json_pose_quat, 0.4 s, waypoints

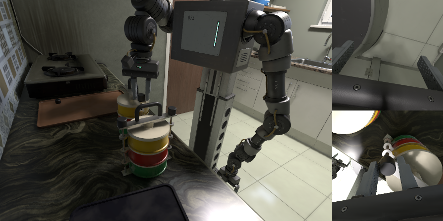R 499 37 1046, 0 0 -100, 63 -78 0, 32. L 72 274 423, 9 0 -100, 21 98 2, 110. Base. Camera 844 479 1287, -65 -60 -47, -70 71 6
{"right": {"position": [0.499, 0.037, 1.046], "rotation": [0.002, 0.943, 0.333, 0.002], "gripper": 0.032}, "left": {"position": [0.072, 0.274, 0.423], "rotation": [0.047, 0.107, 0.993, 0.004], "gripper": 0.110}, "base": [0.000, 0.000, 0.000]}

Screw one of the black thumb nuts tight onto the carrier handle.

{"right": {"position": [0.499, 0.038, 1.046], "rotation": [0.000, 0.700, 0.714, 0.001]}}
